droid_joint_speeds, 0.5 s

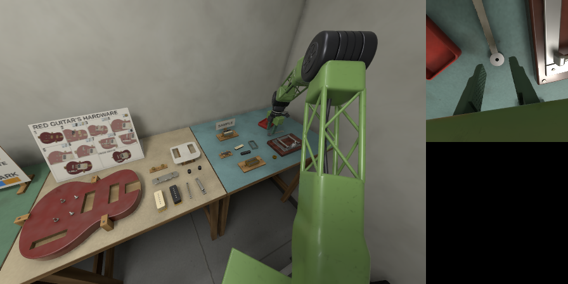R joints -13 44 89 0 48 -122, 920 196 35, 0 0 -100, -71 -70 0, 40. Torso joints 555. Base. Camera 17 230 635, 69 31 -65, 41 -91 0

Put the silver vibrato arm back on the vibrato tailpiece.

[0.00, 0.04, 0.03, 0.00, -0.07, 0.00, 0.61, 0.000, 0.000, 0.000, 0.000]
